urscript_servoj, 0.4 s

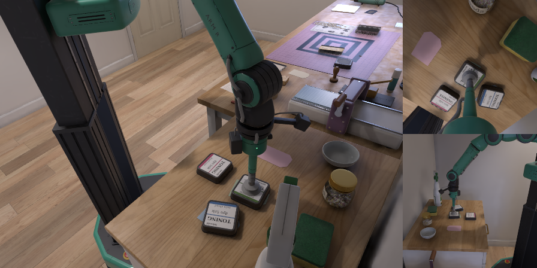R joints 52 71 13 58 0 38 -52, 386 -415 20, 0 0 -100, 0 -100 0, 0. Torso joints 904. Camera 281 -816 532, 1 77 -64, 99 -8 -8
servoj([0.9038, 1.2373, 0.2330, 1.0068, -0.0016, 0.6672, -0.9045])
rq_move(255)
set_torso([0.904])

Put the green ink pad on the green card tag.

servoj([0.9028, 1.2417, 0.2341, 1.0048, -0.0013, 0.6632, -0.9035])
rq_move(0)
